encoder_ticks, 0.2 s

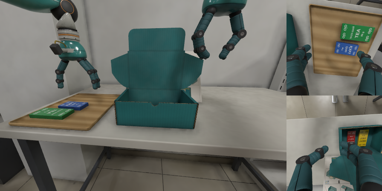R joints 113 60 -71 93 104 -98 -29, 512 -150 216, 0 1 -100, 1 100 1, 30, tips 0 -24 146, 12 23 146, -12 23 147. L joints 109 69 -89 84 103 -81 -50, 565 288 111, 0 0 -100, -6 100 0, 121, tips 0 70 146, 12 -68 146, -12 -69 146. Torso joints 433. Base. Head 5 18. Camera 196 9 193, 95 9 -30, 9 -100 0
3335,2729,1246,3106,3229,935,1714,30,0,-24,146,12,23,146,-12,23,147,3287,2838,1035,3002,3219,1123,1474,121,0,70,146,12,-68,146,-12,-69,146,433,0,0,2048,2107,2249

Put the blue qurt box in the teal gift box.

3333,2729,1245,3106,3229,936,1713,30,0,-24,145,12,23,146,-12,24,147,3247,2841,1035,2900,3215,1132,1294,122,0,70,146,12,-68,146,-12,-68,146,433,0,0,2048,2107,2249
